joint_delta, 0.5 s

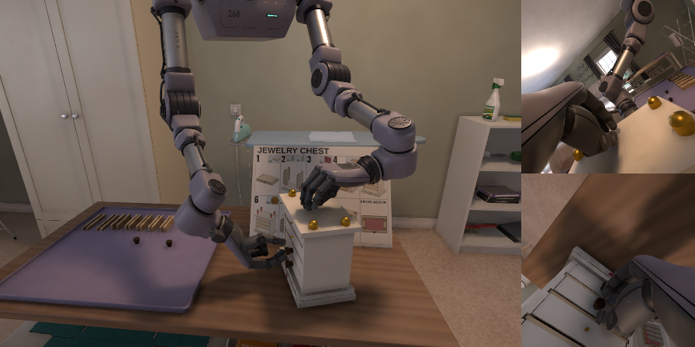R joints 7 4 58 63 -65 77, 427 -109 910, 28 96 0, 0 0 -100, 22, tips 15 30 124, 22 68 126, 5 64 125, -11 40 67, -27 38 60. L joints 32 -10 45 62 -94 -105, 452 -47 1028, -17 -56 -81, 23 78 -58, 1, tips 15 -40 123, 21 -56 126, 5 -56 125, -12 -56 122, -30 -58 110. Torso joints 734. Base. Camera 953 -409 1329, -85 41 -35, 44 90 -2

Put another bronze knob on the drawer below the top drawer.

R433537623433475599509t500495500i500501499m500505500r500500500l500500500 L505501482496509485530t490530503i500501499m500500500r500500500l500500500 B500500500
